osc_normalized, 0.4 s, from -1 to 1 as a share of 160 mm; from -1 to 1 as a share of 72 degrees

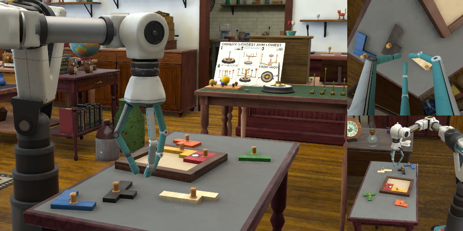R 419 -437 863, -1 0 -100, 99 -10 -1, 24, tips 0 -18 200, 16 9 199, -16 9 199. Base. Camera 561 -1393 1166, -8 98 -19, 100 9 0

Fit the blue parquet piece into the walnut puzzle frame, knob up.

[-0.006, 0.000, 0.000, 0.000, -0.003, 0.001, 0.73, 0.000, 0.000, 0.000, 0.000, 0.000, 0.000, 0.000, 0.000, 0.000, -0.143, 0.049, -0.125]
